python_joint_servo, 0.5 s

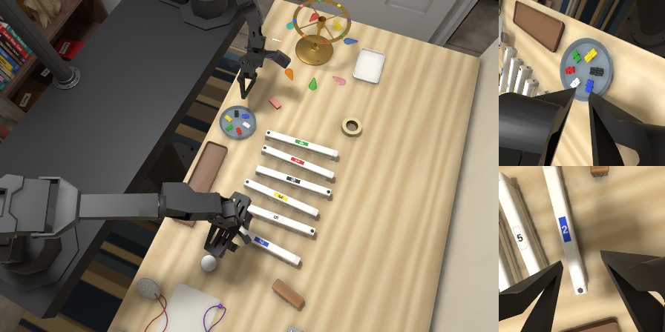R joints 32 31 78 -10 57 -143, 531 -213 89, 27 0 -96, -1 -100 0, 44. L joints 34 8 126 59 30 3, 352 172 78, 13 -60 -79, -26 75 -61, 16. Camera 619 -329 930, -17 33 -93, 90 44 -1
right.servo_j([0.555, 0.545, 1.369, -0.172, 1.002, -2.497])
right.gripper.move(0.044)
left.servo_j([0.586, 0.147, 2.193, 1.023, 0.522, 0.054])
left.gripper.move(0.016)

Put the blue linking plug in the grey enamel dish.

right.servo_j([0.557, 0.513, 1.410, -0.174, 0.994, -2.495])
left.servo_j([0.557, 0.047, 2.193, 0.886, 0.605, 0.176])
